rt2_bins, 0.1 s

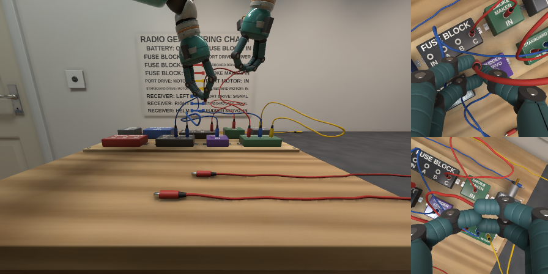R 666 -123 234, 39 14 -91, 50 -87 8, 0, tips 0 -6 129, 12 3 130, -12 4 130. L 637 5 163, 27 -25 -93, -52 -85 8, 0, tips 0 6 145, 12 -13 147, -12 -3 144. Base. Head 0 13. Camera 191 0 125, 98 0 -22, 0 -100 0

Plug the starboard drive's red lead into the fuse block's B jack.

0 133 132 119 126 128 130 255 128 128 128 128 128 128 128 128 128 133 132 119 132 129 130 255 128 128 128 128 129 127 128 128 128 128 128 128 128 128
